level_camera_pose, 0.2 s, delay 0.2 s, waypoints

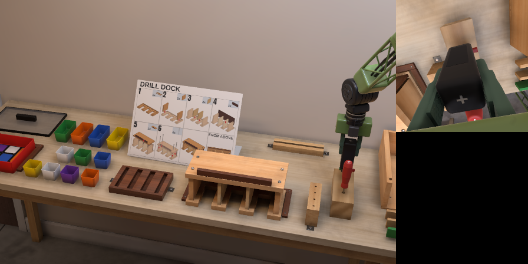R 520 1050 1560, -1 100 -1, 97 0 -24, 41. Base. Camera 1224, 0 53 85, 100 -1 0
R630762640499600499597500476041 B500500500

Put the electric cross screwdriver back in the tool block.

R630763640500600499597499477060
